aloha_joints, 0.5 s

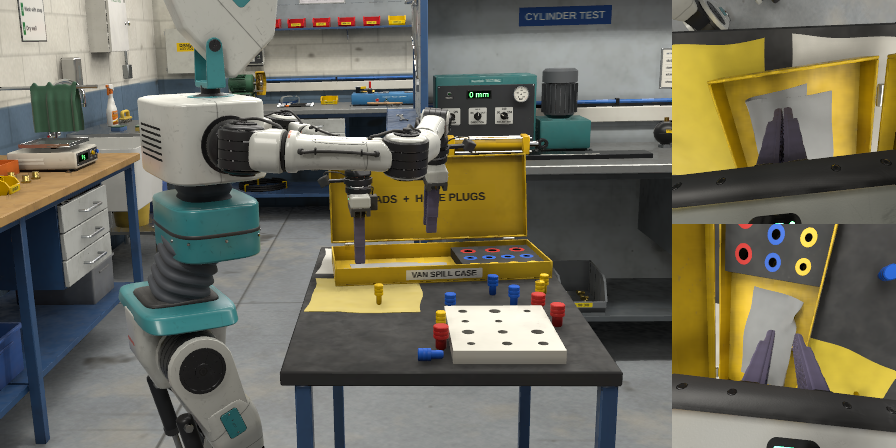R joints 85 33 -81 83 -90 81 73, 556 -112 141, 11 26 -96, -37 -88 -28, 28. L joints 84 14 -96 93 84 -83 55, 431 11 45, 0 0 -100, 40 92 0, 2. Torso joints 371. Base. Camera -475 -1713 576, 43 88 -22, 90 -44 -3
[1.475, 0.252, -1.681, 1.616, 1.470, -1.440, 0.962, 0.02, 1.490, 0.577, -1.406, 1.456, -1.570, 1.411, 1.268, 0.22, 0.371, 0.000, 0.000, 0.000]

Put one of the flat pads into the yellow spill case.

[1.433, 0.243, -1.705, 1.593, 1.429, -1.407, 0.958, 0.05, 1.490, 0.576, -1.406, 1.456, -1.570, 1.411, 1.268, 0.22, 0.371, 0.000, 0.000, 0.000]
